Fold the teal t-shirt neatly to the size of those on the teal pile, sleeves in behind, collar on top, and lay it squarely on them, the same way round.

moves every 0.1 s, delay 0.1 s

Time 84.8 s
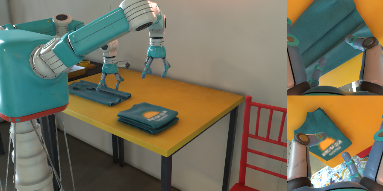C521 R514587546500600500579500439048t500469623i596500608m500530623r404500609e495516477 L458617590499600500582500443056t500535623i595500610m500465623r404500608e396543624

L517510493500503499500
L515510493500503499500
L508505496
hold
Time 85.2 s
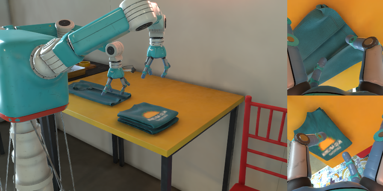C521 R514587546500600500579500439048t500469623i596500608m500530623r404500609e495516477 L465622587500600499579500439056t500535623i595500610m500465623r404500608e400549616

L500498500
hold
hold
Li502500498r498500498
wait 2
Li502500498r498500498
hold
Li502500498
Lr498500498
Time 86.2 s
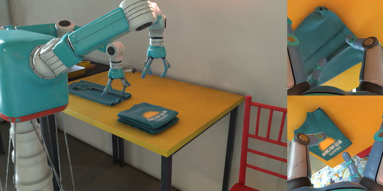C521 R514587546500600500579500439048t500469623i596500608m500530623r404500609e495516477 L465622588500600500579500439056t500535623i593500611m500465623r401500606e401549616

Li502500498
hold
Li502500498r498500498
Li502500498
Li502500498r498500498
Li502500498r498500498
L500501499i502500498
L500503499i502500498
L499505499i502500498e500508501
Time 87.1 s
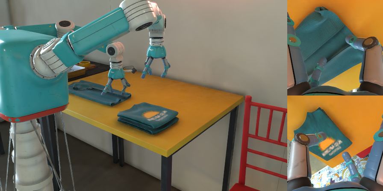C521 R514587546500600500579500439048t500469623i596500608m500530623r404500609e495516477 L465623587500600500579500439056t500535623i591500613m500465623r398500603e401550615

L499506500i502500498e500512502
L499507499i502500498e500512501
L500507499i502500498e500510500
L500507499i502500498e501509499
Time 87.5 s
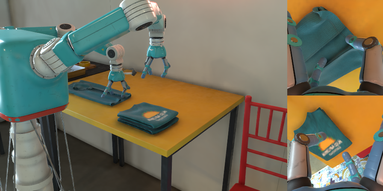C521 R514587546500600500579500439048t500469623i596500608m500530623r404500609e495516477 L465626587500600499579500439056t500535623i590500614m500465623r398500603e401554616

L499507499i502500498
L499505499i502500498
L499504499i502500498
Li502500498
